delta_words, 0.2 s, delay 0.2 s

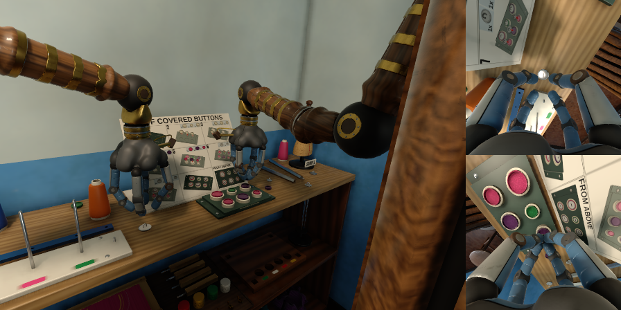R 61 317 819, 0 100 0, 52 0 85, 7, tips 0 -13 179, 14 0 179, -1 14 180, -15 0 180. L -221 318 575, 1 100 0, 98 -1 21, 38, tips 0 29 179, 28 0 179, 0 -28 179, -29 0 179. Base. Camera 392, 1 29 96, 100 -4 0

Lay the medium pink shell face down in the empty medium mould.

R left 1 down 18 away 1 tipaway 0 close 7t500505498i493500496m500492496r508500496 L right 0 tipaway 0 open 1t500500500i500500500m500500500r500500500 B500500500
